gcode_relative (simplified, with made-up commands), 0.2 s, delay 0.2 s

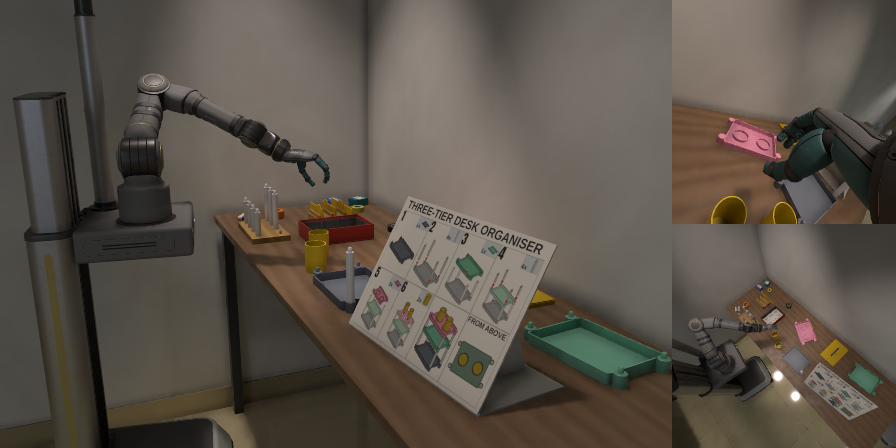R 519 31 225, 45 3 -89, 74 -58 35, 32, tips 13 17 105, 18 62 105, 3 62 105. Base. Camera 217 -1719 580, 19 95 -26, 98 -20 -2

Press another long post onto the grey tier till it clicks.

G91 G1 X-8.5 Y34.3 Z-2.6 A-1.6 B4.0 C6.7 S32.3
